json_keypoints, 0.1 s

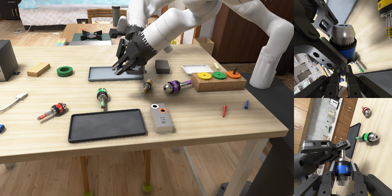R 726 -55 120, 8 94 -34, 32 -35 -88, 35. L 762 0 116, 67 -22 -71, -53 53 -66, 10. Camera 708 609 413, -5 -83 -56, -100 3 5
{"right": {"points": [716.6, -167.8, 160.9, 716.9, -45.8, 144.4, 734.7, -64.9, 95.7]}, "left": {"points": [682.2, 26.7, 201.2, 754.1, 7.9, 105.8, 770.1, -8.0, 125.7]}}

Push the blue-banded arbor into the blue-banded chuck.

{"right": {"points": [717.6, -167.3, 159.8, 723.6, -51.3, 128.0, 730.2, -58.4, 109.9]}, "left": {"points": [685.0, 34.8, 200.5, 760.0, 14.4, 108.6, 770.7, 3.8, 121.8]}}
